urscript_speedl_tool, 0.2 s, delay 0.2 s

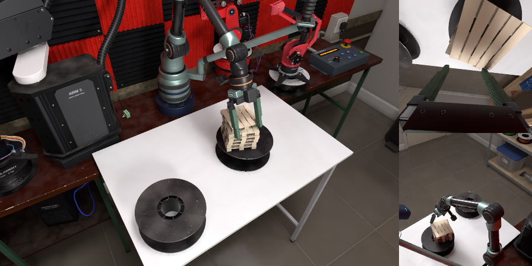R 153 587 620, 22 93 -31, 82 0 58, 80. Camera 758, 0 70 71, 100 0 0

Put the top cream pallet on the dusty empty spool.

speedl(in_tool([0.111, 0.015, -0.128, 0.00, 0.00, 0.00]), a=5)
rq_move(0)
